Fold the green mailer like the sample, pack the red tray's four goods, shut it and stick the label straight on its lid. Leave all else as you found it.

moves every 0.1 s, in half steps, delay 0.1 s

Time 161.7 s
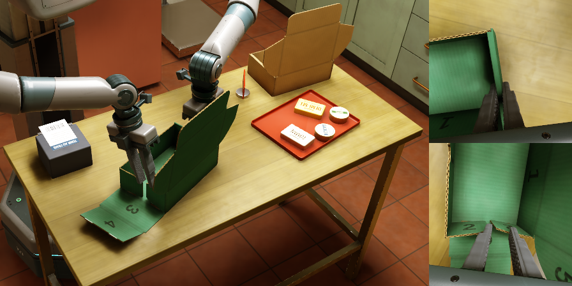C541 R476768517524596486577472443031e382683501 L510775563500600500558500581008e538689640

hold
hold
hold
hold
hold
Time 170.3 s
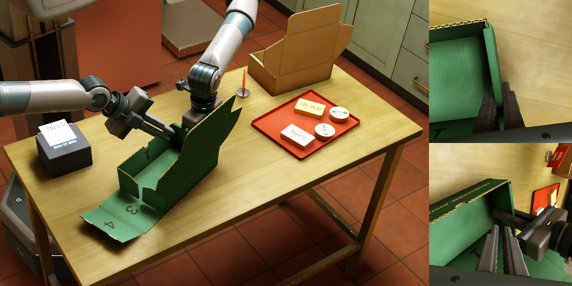C541 R486754545563572528562431537010e366680499 L510783562501600500558500581009e537693640

R432502387481482527505
R432502390481482527500
R432502390481482527503e483464497
R434502389480482528500e493468498
R432500387480482528503e499472499
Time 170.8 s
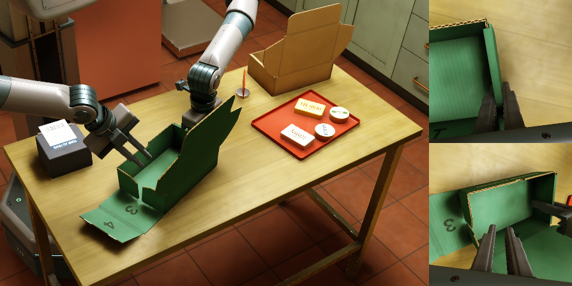C541 R471755520544587524568451555018e360669498 L510783562501600500558500581009e537693640

R435500387478482527500e504476499
R432502387480482525503e503480500
R434500386480482525500
R432502384480482528503
R435516387478482529500
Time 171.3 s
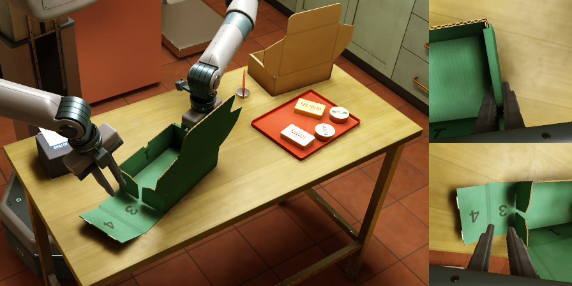C541 R456755494523596515566473570027e360664497 L510783562501600500558500581009e537693640

R442534394477482528500
R459566415480484525500e552518502
R475596440483486522504
R492616466484488518500
R506618486487490513500
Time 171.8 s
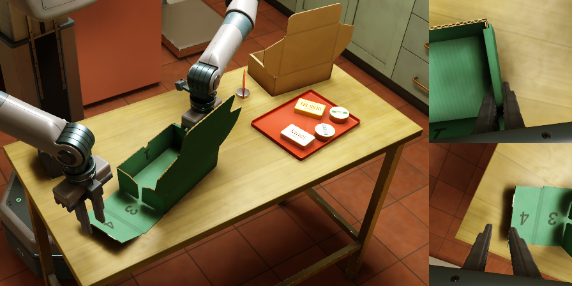C541 R447770476504600504560494580031e370669498 L510783562501600499558500581009e537693640

R517588509491494508500
R524546527
R529502541
R535478553 L499504501500502503500
R539462557
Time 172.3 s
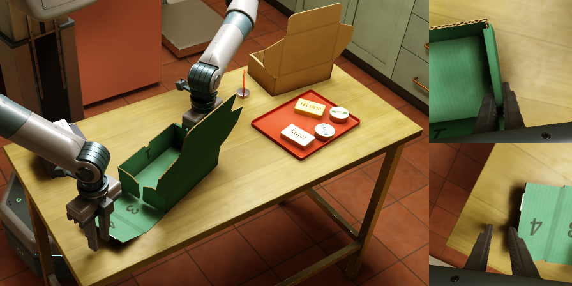C541 R450779479500600500559501581027e377673499 L511783563501600500558499581009e537692640

R540454559e524472502
R540454559
R537458556503498500510
R533448543
R530442543501502499513
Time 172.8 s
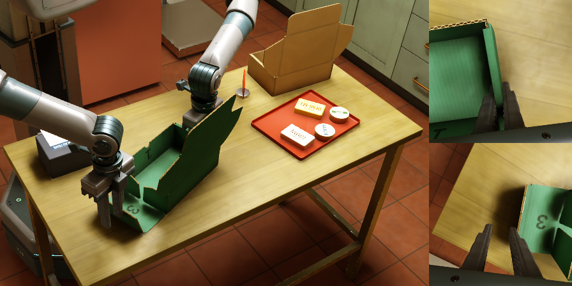C541 R458768489500600500558500582038e380666499 L511783562501600500558500582009e537693640

R529440541
R528440543501500499508
R530444543
R530452546500500500510
R535464550
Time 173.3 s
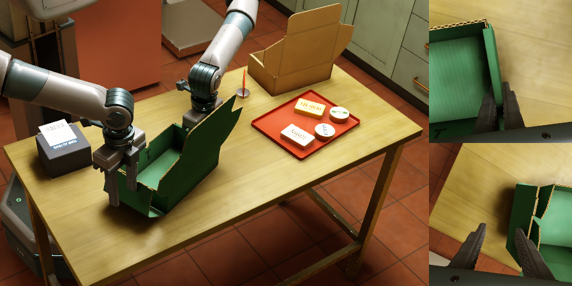C541 R464756498500600500558500582062e383660500 L511783562501600500558500582009e537693640

R537474556500500500508
R540488559e549490513
R540500559
R537510553
R532518547
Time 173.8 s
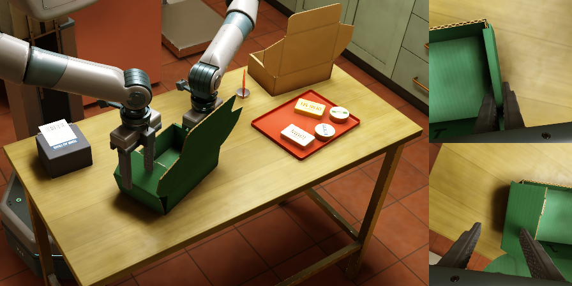C541 R473754510500600500558500582070e393657503 L510783562501600500558500581009e537693640

R524528536
R518534527
R511540517
R507540513
R504538510
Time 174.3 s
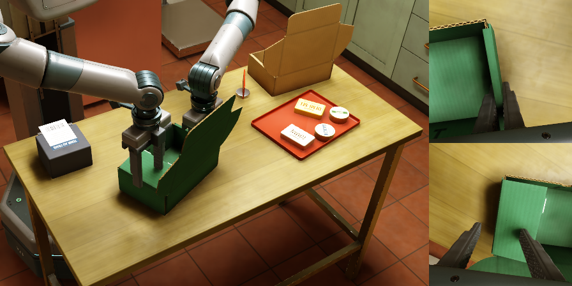C541 R477761516500600501558499582070e398662504 L510783562501600499558500581009e537693640

R504532510
hold
hold
R500502503
hold
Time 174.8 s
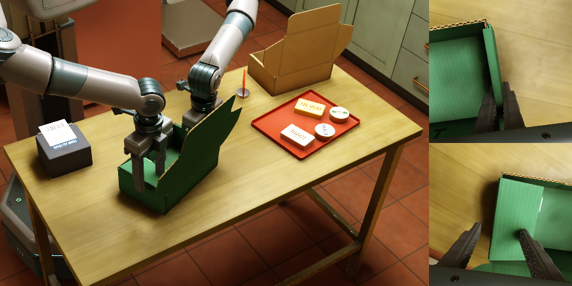C541 R477765517500600501558499581070e399664505 L510783562501600499558500581009e537693640

R499502501500500500497
hold
hold
hold
hold
hold
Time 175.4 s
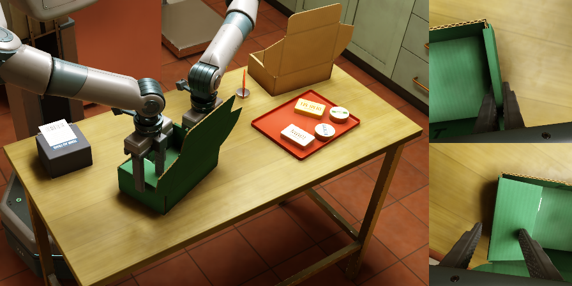C541 R477765517501600501558499582067e399665505 L510783562501600499558500581009e537693640

R501508501
R501516501
R503522503
R503522506500500500493
R503524506
R500524503500500500490
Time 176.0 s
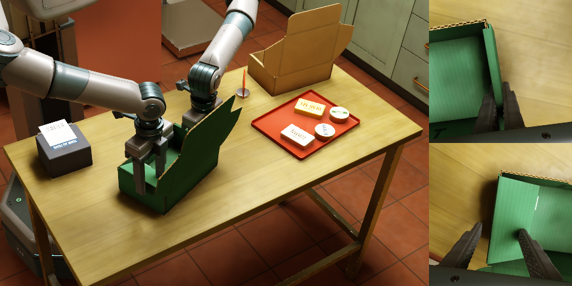C541 R478769517500600501558499582060e400667505 L510783562501600499558500581009e537693640

R499524499
R496522496500500500492
R493522493
R492522491499500501493
R489520489
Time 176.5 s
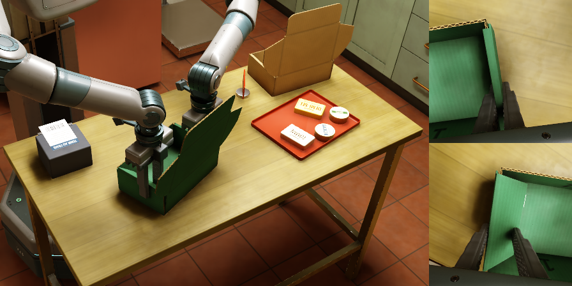C541 R478774517501600501558499582036e400671505 L510783562501600499559500581009e537693640

R490516487
R490508490
R494504494
hold
R497502497499500499489 L499504504
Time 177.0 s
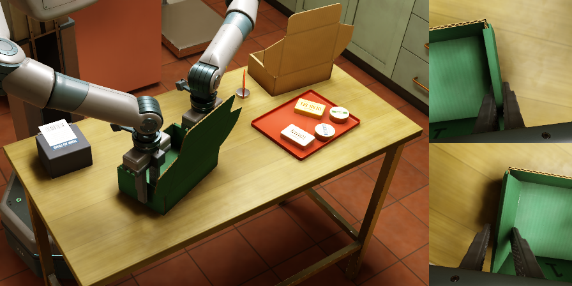C541 R476777515500600501558499582036e400672505 L510783562501600499559500581009e537693640

hold
hold
R496498496499502501500
hold
R497498497499500501484
